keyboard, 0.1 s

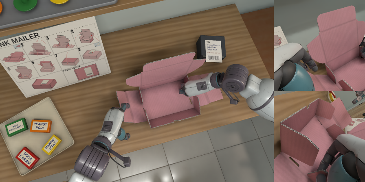R 256 976 307, -9 93 37, -97 1 -26, 0, tips 24 46 132, 28 64 134, 9 56 78. L -26 853 128, 35 92 18, 1 19 -98, 66, tips 22 2 153, 22 -115 154, 8 -54 93. Camera 1007, 2 96 28, 100 -2 0

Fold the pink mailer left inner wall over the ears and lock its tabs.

L> a12 f18 s9 q2 l2 x2
